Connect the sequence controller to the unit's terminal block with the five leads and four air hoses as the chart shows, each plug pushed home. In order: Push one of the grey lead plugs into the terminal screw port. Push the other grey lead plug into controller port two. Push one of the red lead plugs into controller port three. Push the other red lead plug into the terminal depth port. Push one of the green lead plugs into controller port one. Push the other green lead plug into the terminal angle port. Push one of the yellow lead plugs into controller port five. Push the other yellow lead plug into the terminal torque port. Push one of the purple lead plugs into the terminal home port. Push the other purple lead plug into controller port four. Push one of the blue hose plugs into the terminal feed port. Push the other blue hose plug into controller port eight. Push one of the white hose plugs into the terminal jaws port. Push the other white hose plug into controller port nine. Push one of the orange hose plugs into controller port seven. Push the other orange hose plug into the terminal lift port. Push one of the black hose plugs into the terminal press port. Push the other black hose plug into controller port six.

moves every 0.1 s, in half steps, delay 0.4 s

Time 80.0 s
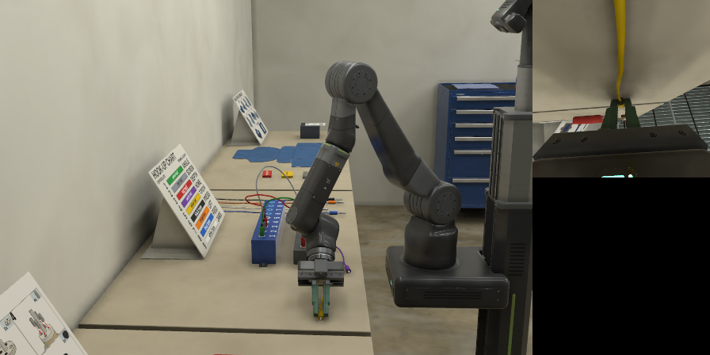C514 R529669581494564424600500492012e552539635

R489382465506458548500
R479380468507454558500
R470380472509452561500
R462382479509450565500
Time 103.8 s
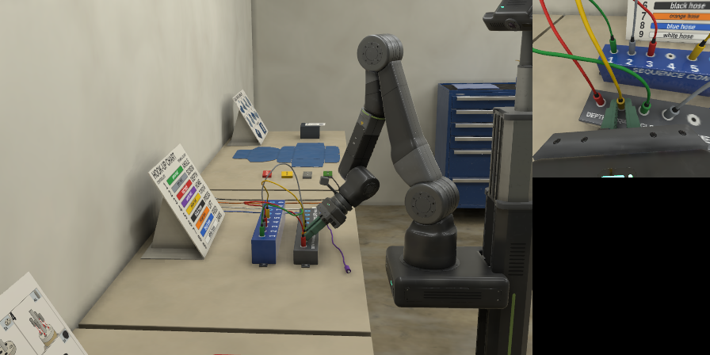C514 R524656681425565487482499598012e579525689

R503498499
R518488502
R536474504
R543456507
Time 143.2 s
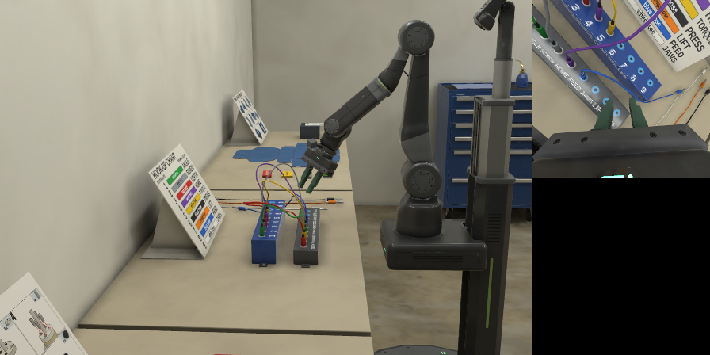C514 R526639749452588498429463560027e609516728

R437518567552462484500
R434522570550462485500
R430526573550460485500
R427528576546458488500
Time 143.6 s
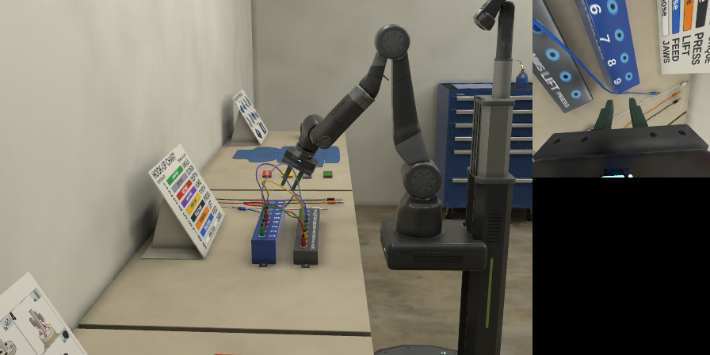C514 R513641764461589523412456520027e592519730

R426528572543456489500
R432530562539456491500
R439530548536456494500
R453530527530454495500
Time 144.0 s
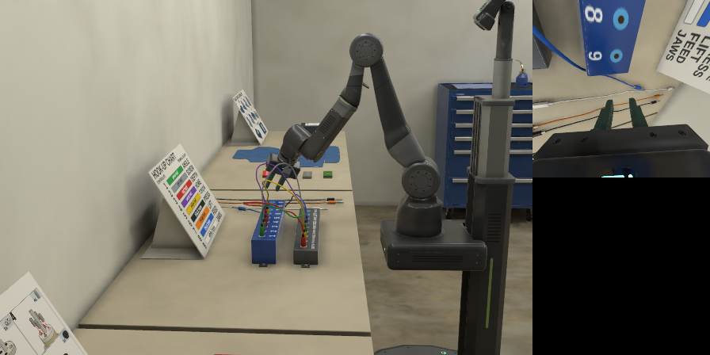C514 R499645779462581544408467480027e574526737

R467530507525456494500
R480534494521464493500
R489534488517472494500
R494522491
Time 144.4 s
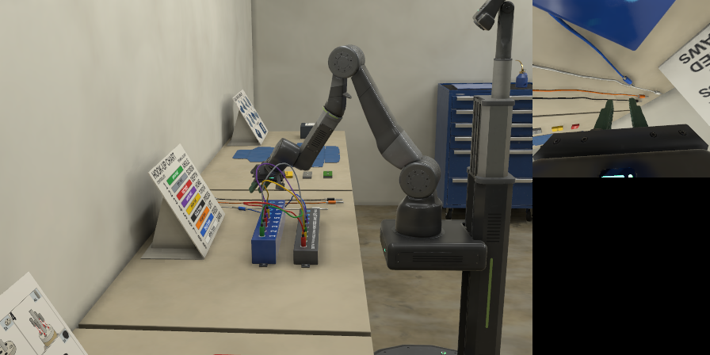C514 R484652792452570553418485445027e562535750

R499506496502494500500
hold
hold
R490512508500502500500
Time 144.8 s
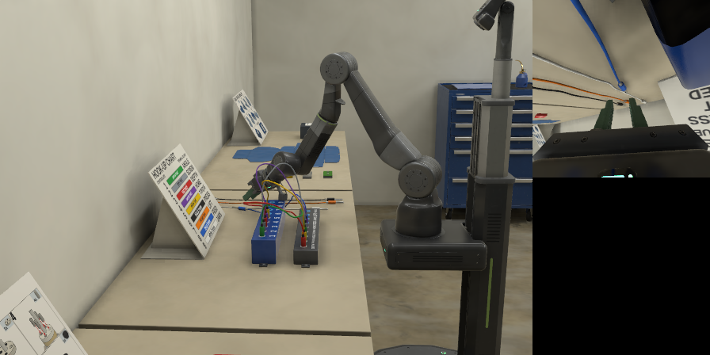C514 R479659792441564549435499424027e557541757

R477526517
R476532520
R483528516
R490524508
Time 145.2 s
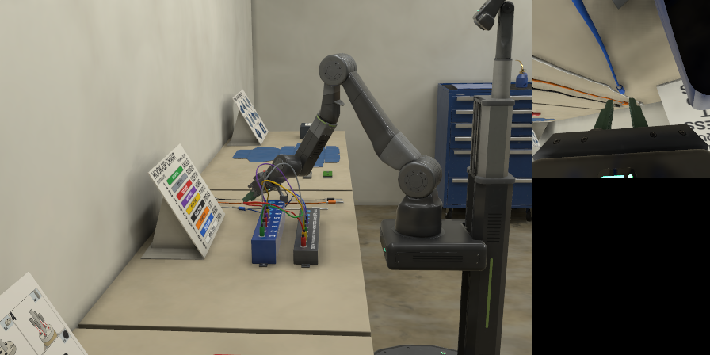C514 R479660792440564548437500422027e557541758

R495522503
R498512500
hold
R502504500498500500473
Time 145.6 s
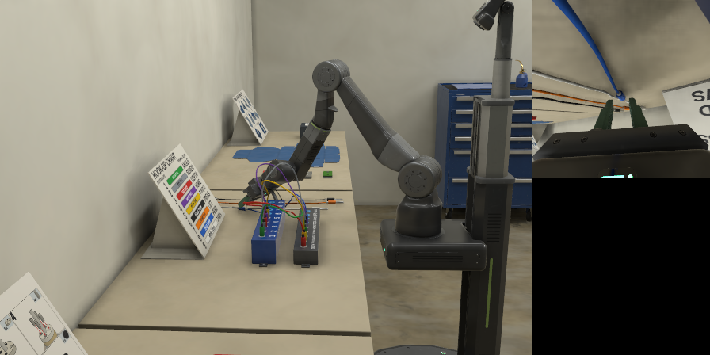C514 R474666796441564549436500423027e552547761

hold
hold
hold
hold
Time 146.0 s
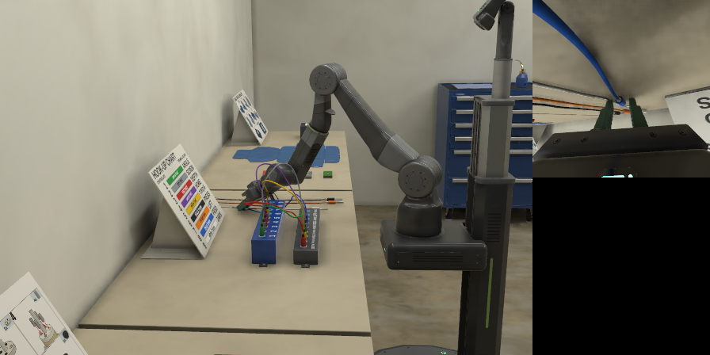C514 R473668796441564549436500423027e550549762

hold
hold
hold
hold
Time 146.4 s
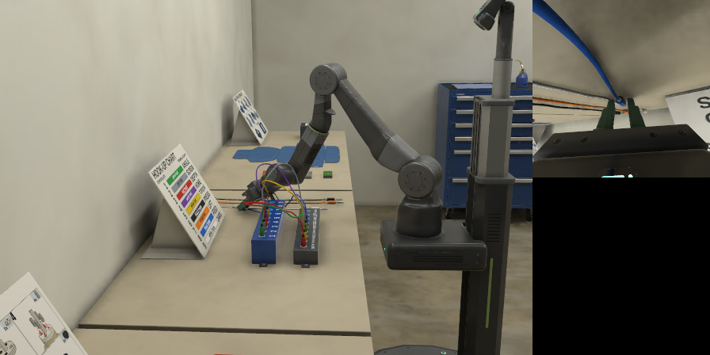C514 R473668796440564549436500423014e550549763

hold
R501480496498502498500
R499458496498504498500
R494448499494514499500
R492456500490526502500
R488462501489536506500
R490466500488542509500
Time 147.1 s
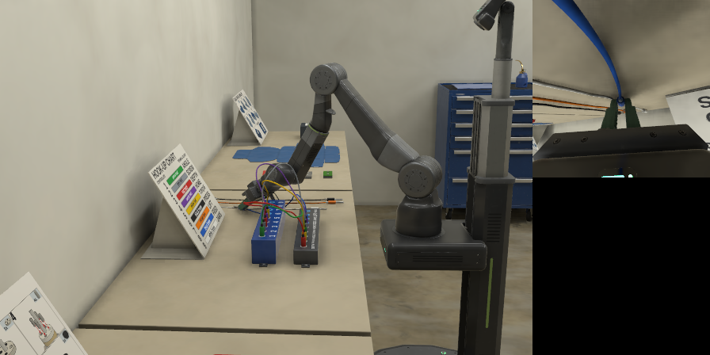C514 R473667796441564549436500423012e550548762

R494464499484546510500
R497464497481550508500
R500462492479552507500
R503460487475552506500
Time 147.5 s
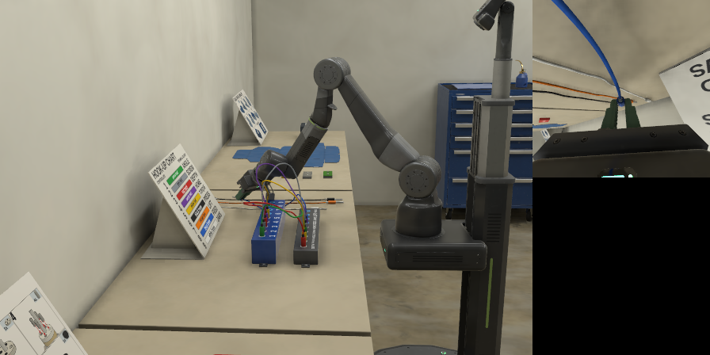C514 R471658797448567554424493435012e552544754

R508456480469548501500
R512452473466542493500
R519446455456528479500
R525444437446514467500
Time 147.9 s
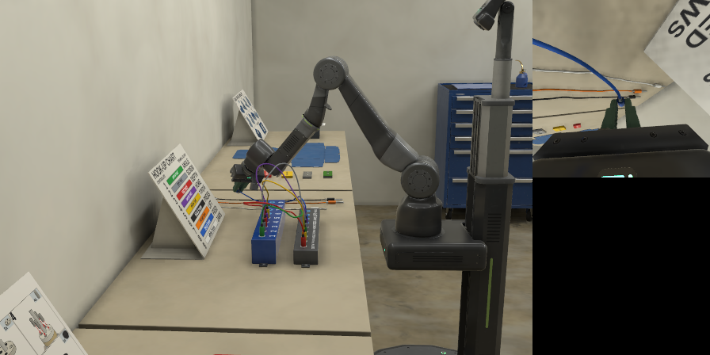C514 R469650796464572559408481467012e550542744

R532448423439490456500
R541456417436466451500
R545472418434448453500
R546486422436438459500
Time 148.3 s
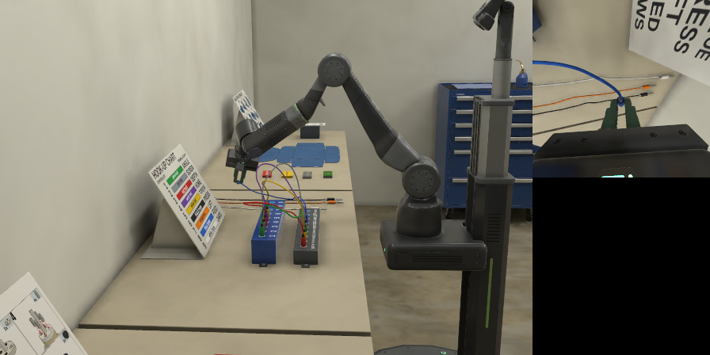C514 R472641791484587547402482500012e553539738

R546500428437432465500
R547510432438432469500
R547520434437436473500
R545528437440444476500
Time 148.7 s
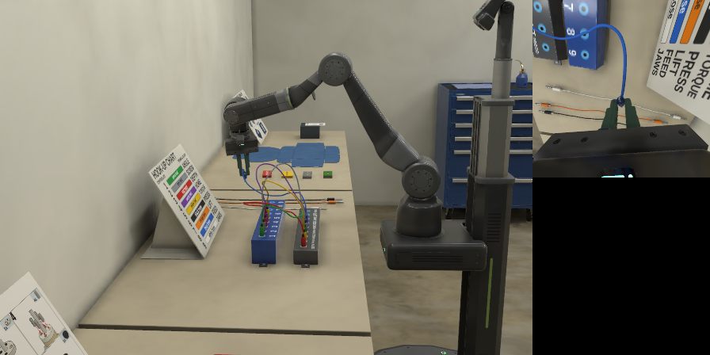C514 R479632774511599505402511481012e553540739

R544528447455462483500
R544524458475480489500
R544516466490492494500
R539514473
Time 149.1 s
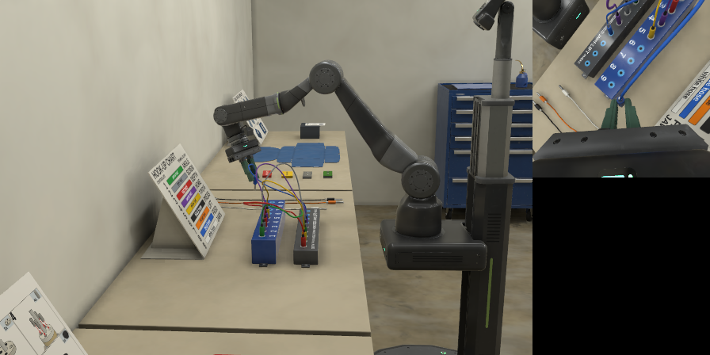C514 R487633761535591476423513437012e545546742

R525508484500500500500
R511502494
hold
hold
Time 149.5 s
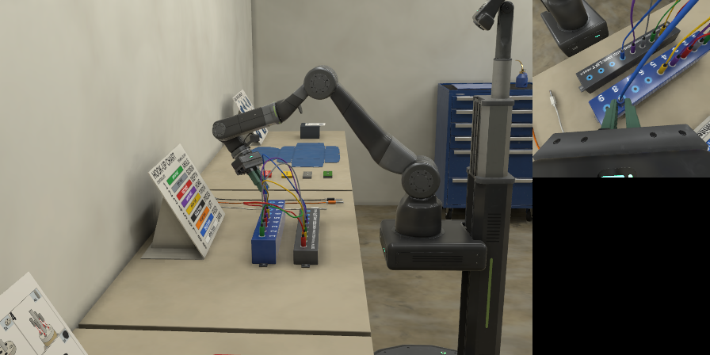C514 R497639750552577463442500419012e543549741

R502504500498500500500
R502510498496500501500
R500518498
R500522500
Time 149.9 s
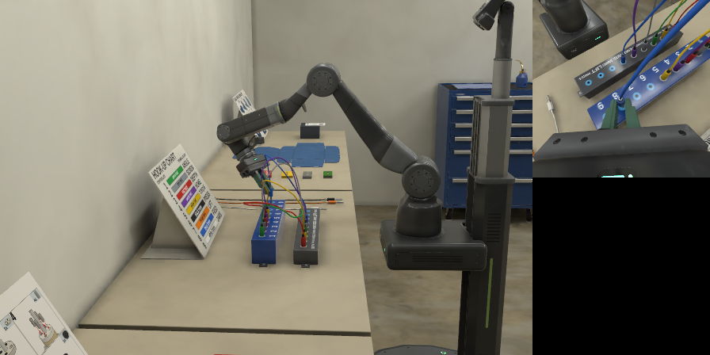C514 R500640747552577463442500419012e544547740

R500526500500500502500
R500528500
R500530500
R500532500
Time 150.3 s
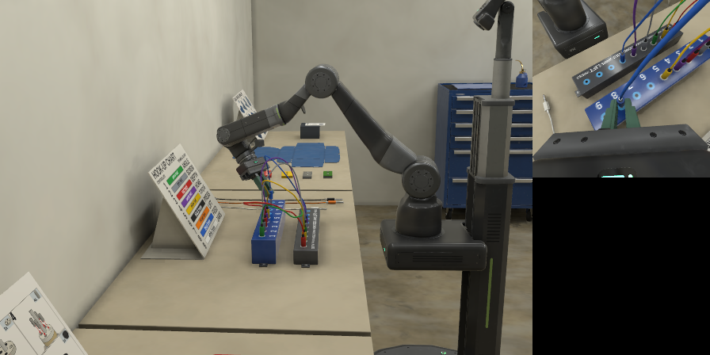C514 R500643747552576462442499419012e543548741

R500524500
hold
R500504500
R500498500
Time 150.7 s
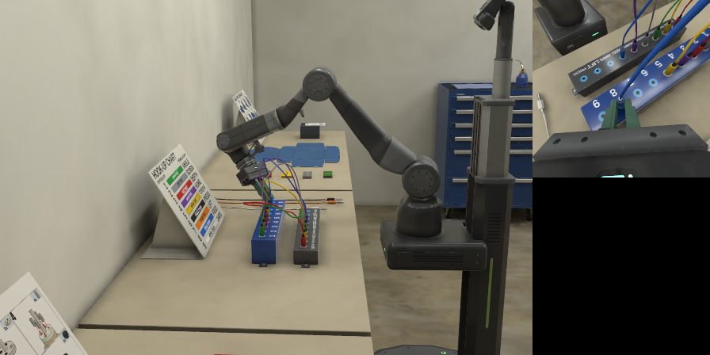C514 R500648747552576461442498419012e541551741

R500496500
hold
hold
R500496500500500502514
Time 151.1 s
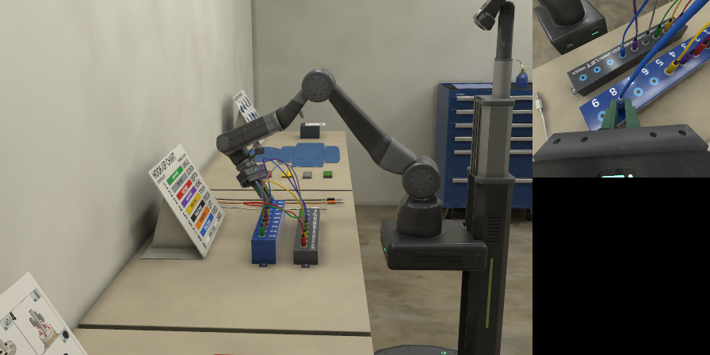C514 R500649747552576461442498419012e540552741

R500496500500500502508
hold
hold
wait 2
R495492503
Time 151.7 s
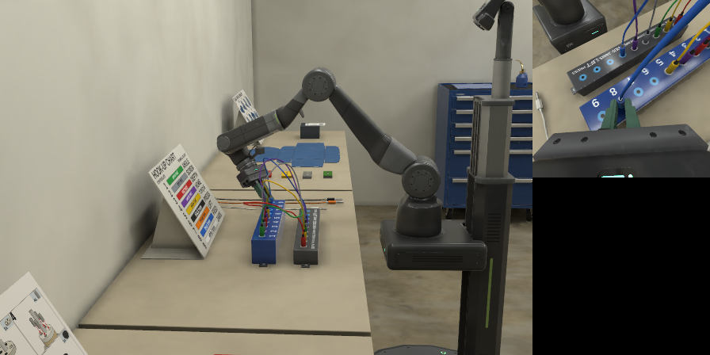C514 R500649747552577462442498419012e541551741

R481480515
R470464523
R465448526
R473440524505508497500
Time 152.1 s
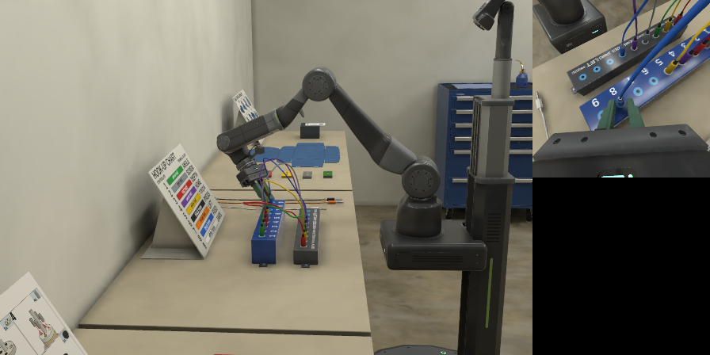C514 R499649748551577462442498419020e541551741

R489438523517520492500
R510452526530536487508
R532476534543552482500
R544494542551562479500
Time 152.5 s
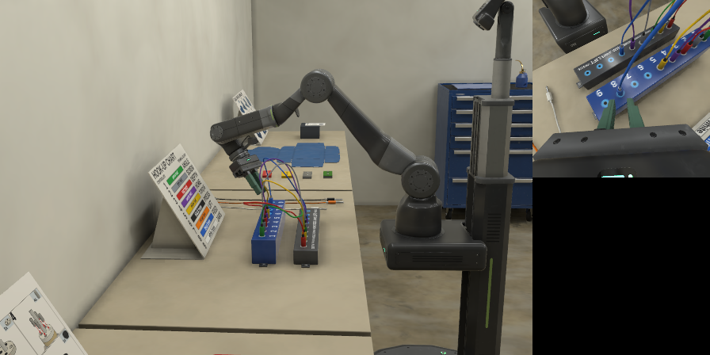C514 R493640752551577462442499419020e540552743

R545498545550566477500
R541500548550566475500
R542504552551566470500
R546512551550564466500
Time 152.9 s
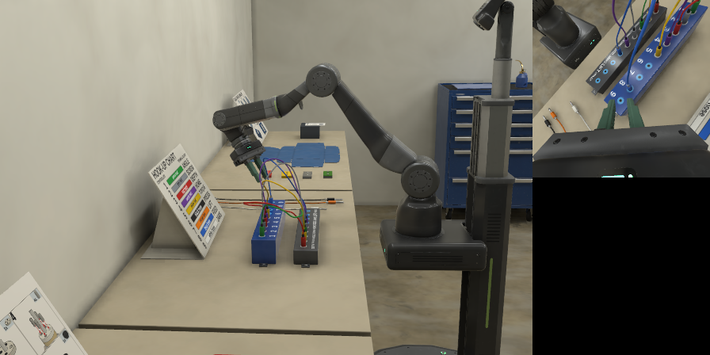C514 R496632759548581467421524443020e544548744

R552520548550562465500
R553528544551560462500
R554536539553560460500
R553540537555558459500
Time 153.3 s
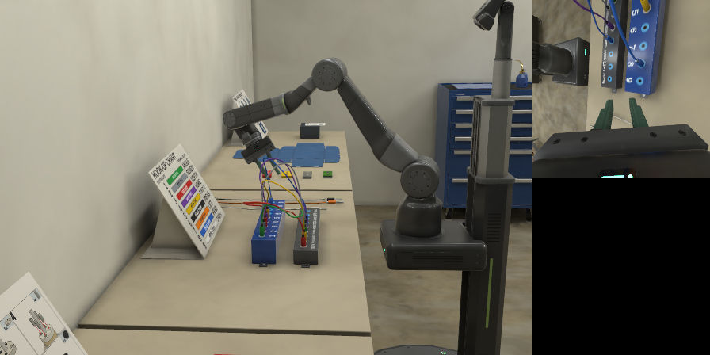C514 R505633770550582473415552499028e549544747

R551542536557556461500
R549542534558554465500
R545540535561552468500
R543542536563550472500
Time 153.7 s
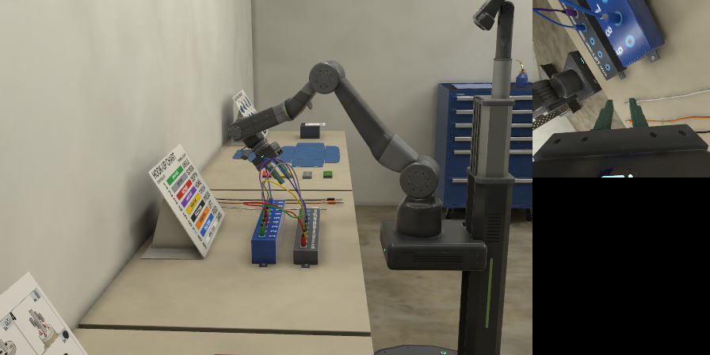C514 R516640779562576478444562555028e548546751

R545548535564548476500
R543548529555542482500
R539544518541530489500
R526532507525518494500
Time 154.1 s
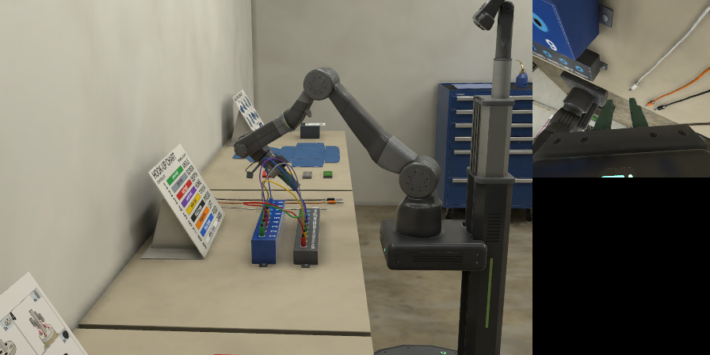C514 R525649787572567482487538592028e544552756

R513514501
hold
hold
hold
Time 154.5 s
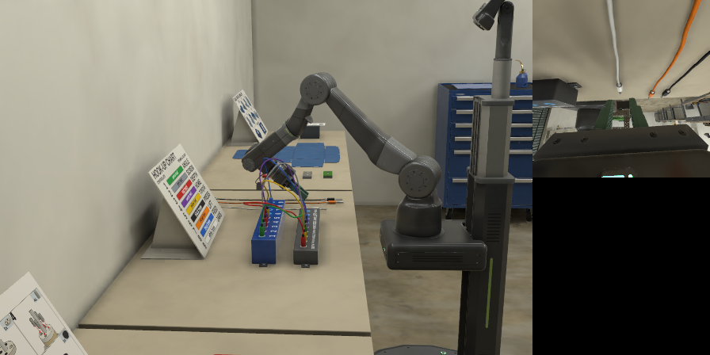C514 R534659793575564486516503599028e542556760

hold
hold
R501498496
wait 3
R515512495502498500500
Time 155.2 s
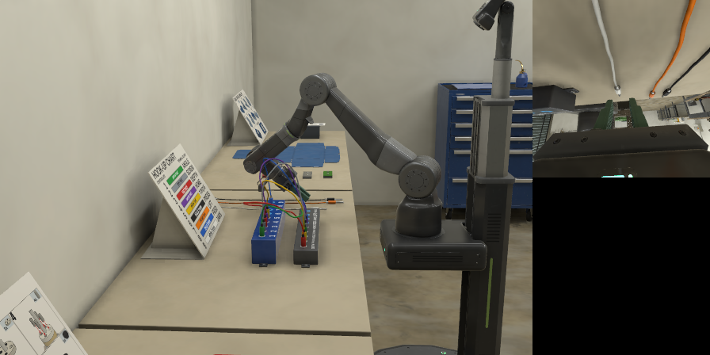C514 R534660793576564486518501598028e541557761

R528526488502496502500
R530530485
R524526489500498500500
R517524494
R509522496
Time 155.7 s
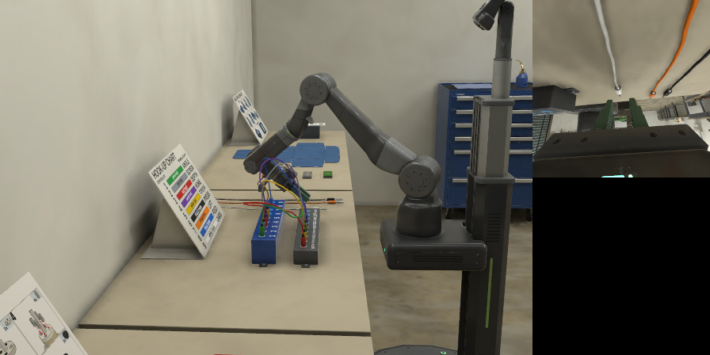C514 R535661792576564487517500598028e541557761

R505514497
hold
R502500500
R502500500500500502472
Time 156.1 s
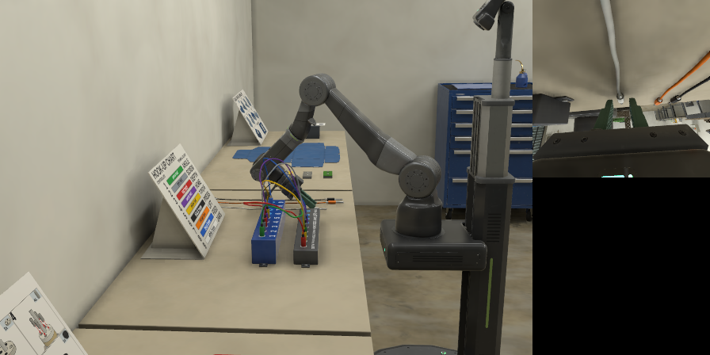C514 R540667790576564488516500599028e541558760

hold
hold
hold
hold
hold
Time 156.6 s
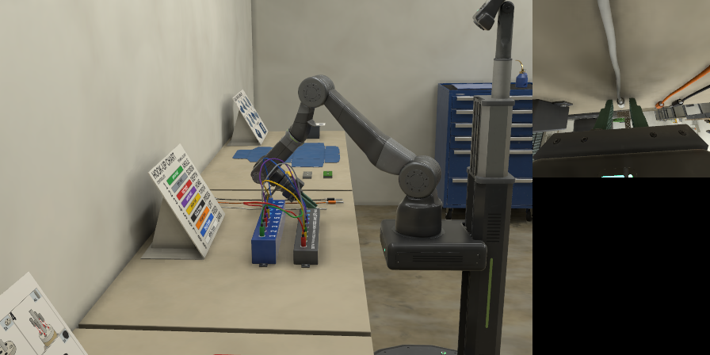C514 R540669790576564488516500599028e540558761

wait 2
R504474499500500502500
R510448498497498505500
R537428490493498516500
R564424482488496527500
R586422473486496538500
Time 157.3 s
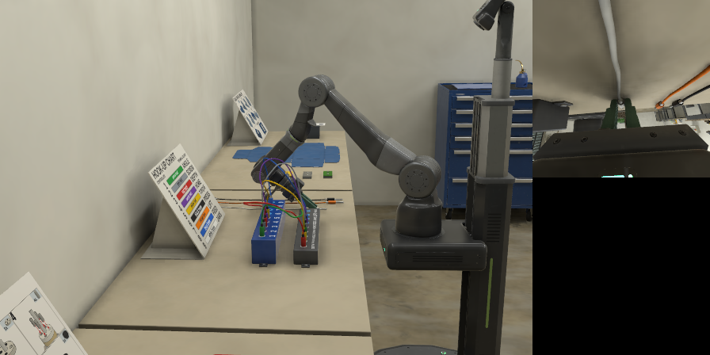C514 R540669790575565488516500599012e540558761

R591428466485494544500
R582434455483494555500
R566444445484494565500
R534458431487494579500
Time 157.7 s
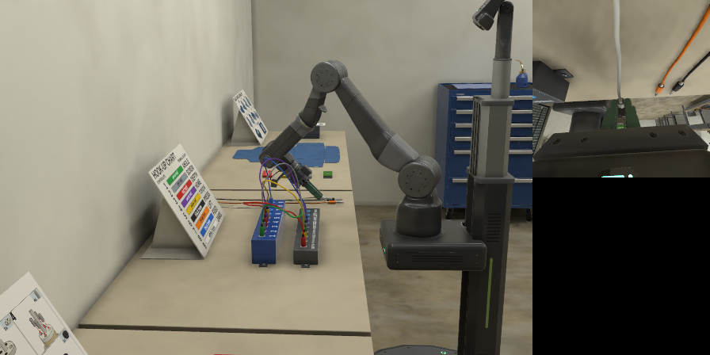C514 R547656788568572486513507599012e554543757

R500472418489492588500
R459488407495488589500
R429502399501488588500
R412512397505488577500
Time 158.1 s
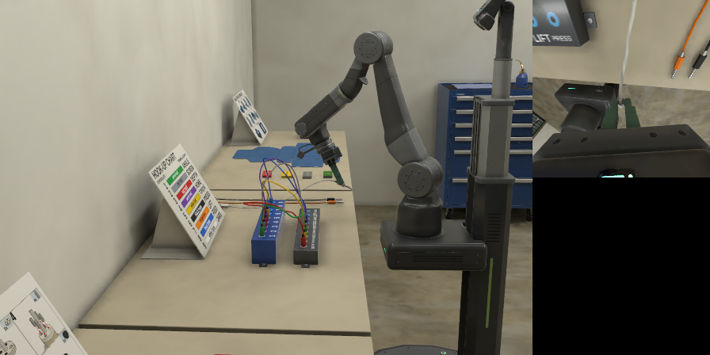C514 R563643781541589480505520598012e588522746

R410518397508488566500
R415522402510488553500
R425522412511490541500
R437520438507494523500
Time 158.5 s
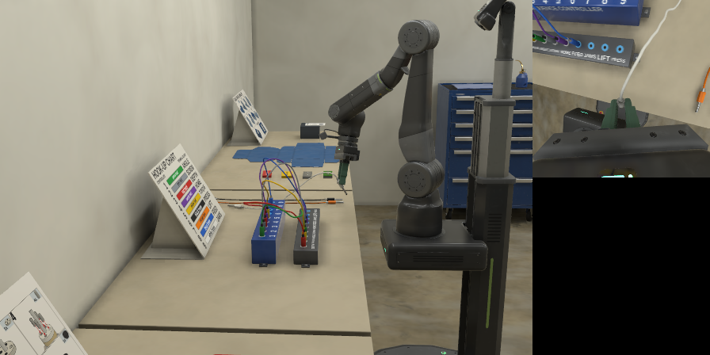C514 R558639760476594475481520596012e616516729

R449518464502496510500
R452516478
R457514483
R473508490
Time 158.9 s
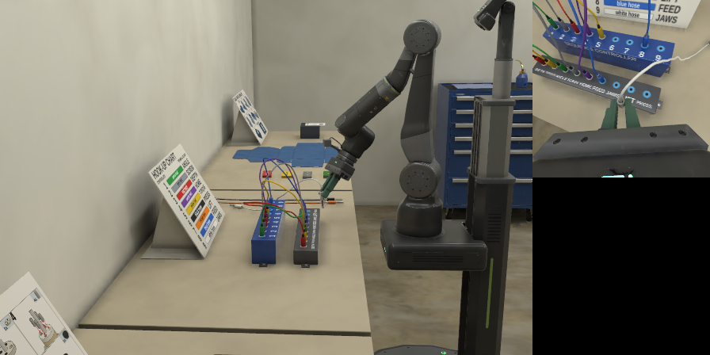C514 R541644740442579479468502595012e615516728

hold
hold
R500500500
hold
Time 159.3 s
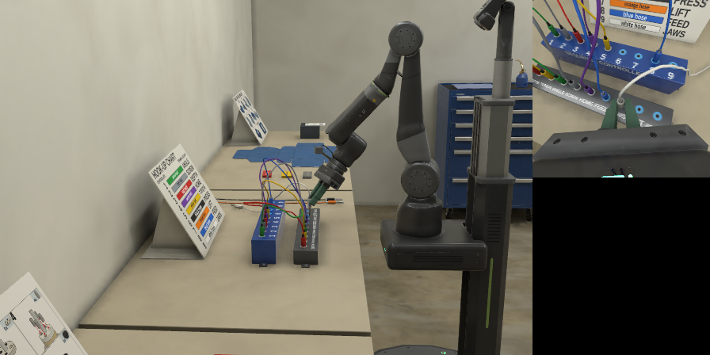C514 R532647735439577479467499594012e604517731

R500500500500500502500
R500504500
R498510500
R498518500
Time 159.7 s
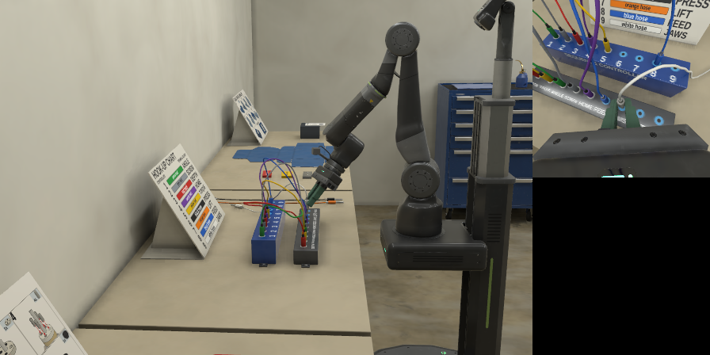C514 R530648734439577479467500594012e603517731

R500522500
R500528500
R500530500
R500534500
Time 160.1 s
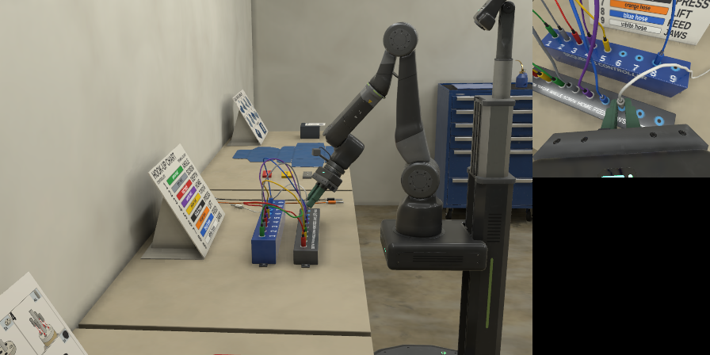C514 R530648734439576479467499594012e601518732

R500532500
R500526500
R500512500
R500506500
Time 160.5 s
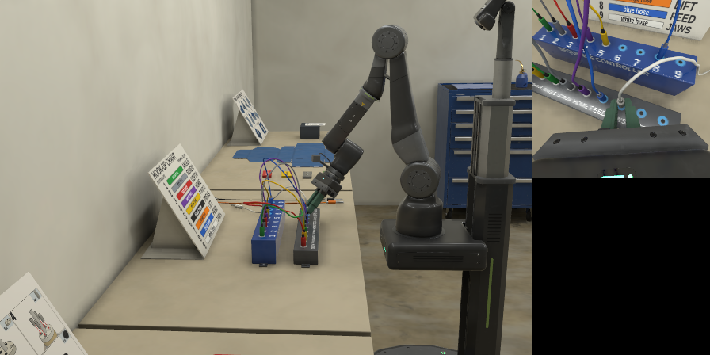C514 R529654734439576479467499594012e593519736

R500498500
R500496500
hold
hold
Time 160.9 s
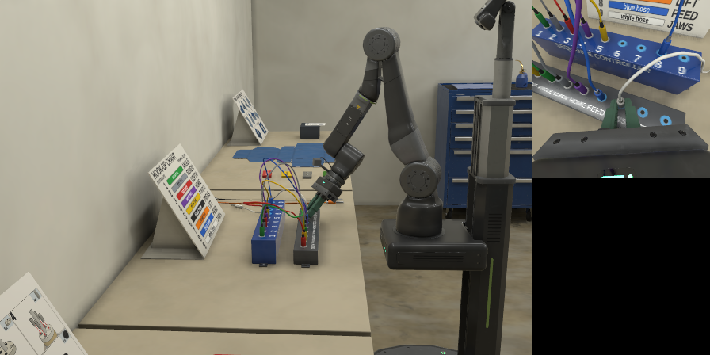C514 R529657734438575478467499594012e588521739

R500496502500500502514
R500496502500500502508
hold
R500496500500500500500
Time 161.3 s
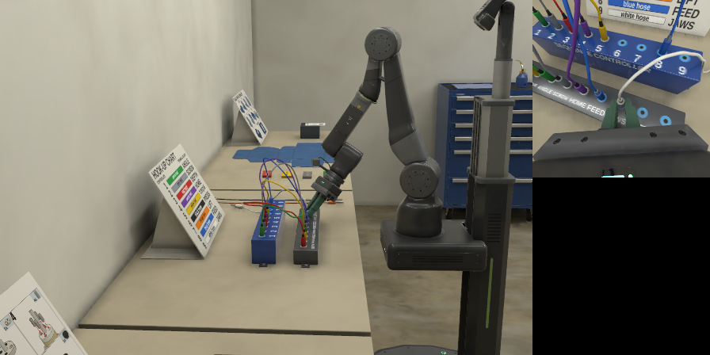C514 R529657734439576479467499594012e589521738

hold
hold
R504498501
R520488506
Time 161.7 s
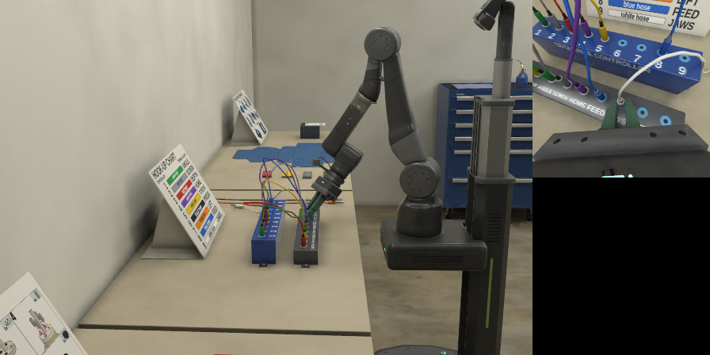C514 R529656734439576479466499594020e589521738

R535472511
R544452515
R543438517502498500500
R528434527514490499500
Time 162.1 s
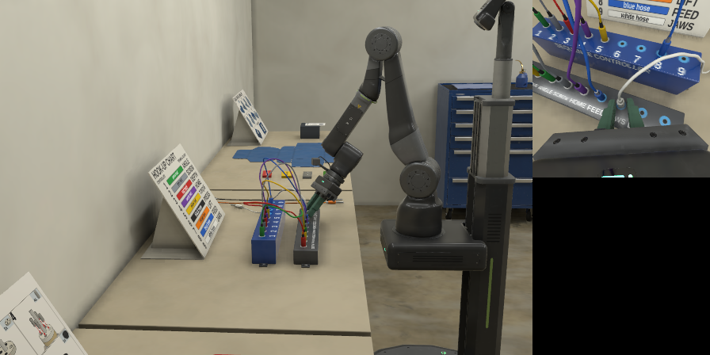C514 R529656734439576479466499594020e590520737

R505438542530482495508
R477460564545472490500
R455484582556464486500
R442500589562460482500
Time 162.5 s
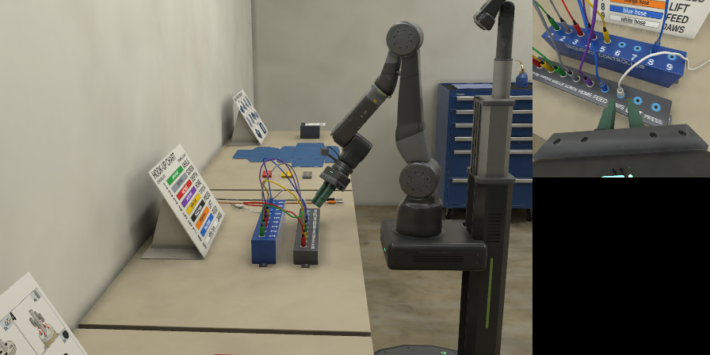C514 R537647737439576478466499594020e608516731

R441502587564456482500
R444502582566454481500
R446502580563454480500
R443504576561454478500
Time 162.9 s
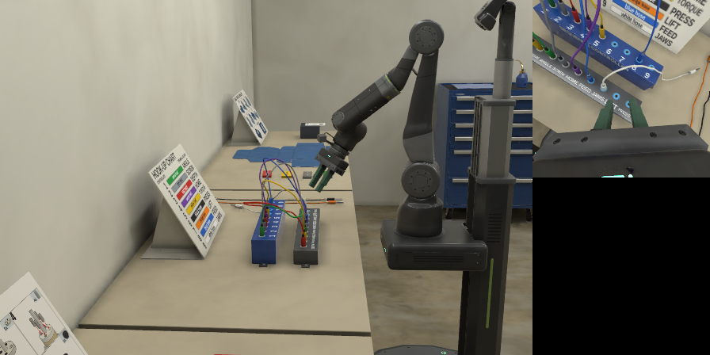C514 R535638750447584491447476582028e617516727

R445506576559456479500
R445510574555456480500
R444512572553458480500
R442516570551458481500
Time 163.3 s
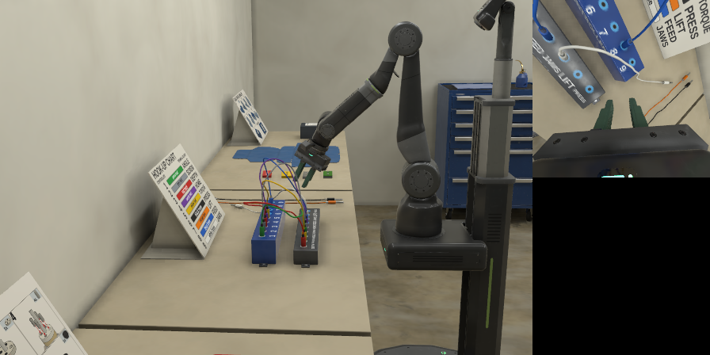C514 R523638767459590515421456543028e602517730

R443520568547458481500
R442524564543458482500
R439528557542458485500
R430534546538456487500
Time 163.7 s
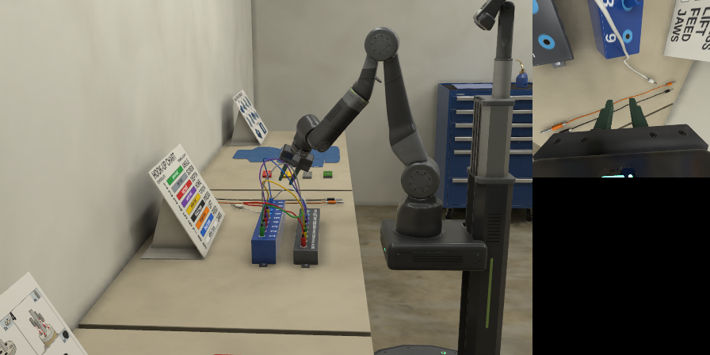C514 R512640783464585539408462499028e586521736

R423542533533454491500
R413546513528454496500
R407548496520454500500
R420546489514462499500
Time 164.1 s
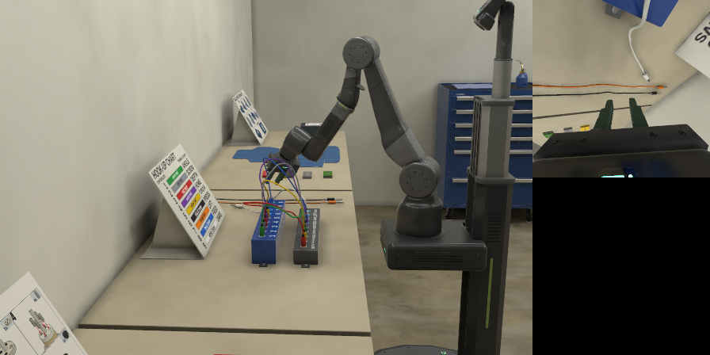C514 R499645797461575554410481461028e572529747

R445538494509476496500
R470522494504488499500
hold
R500500498500498500500
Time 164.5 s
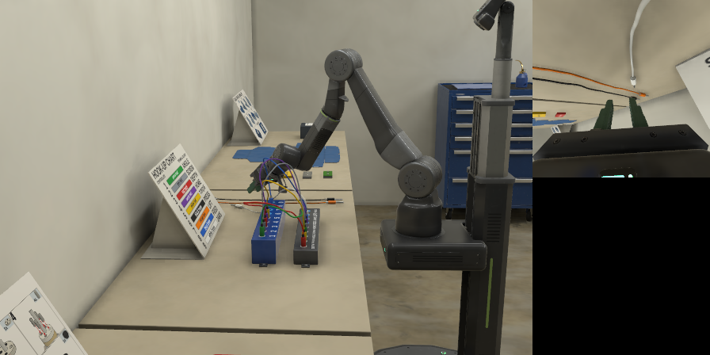C514 R481654800446565553427496432028e560539758

hold
hold
R492518508
R483538516
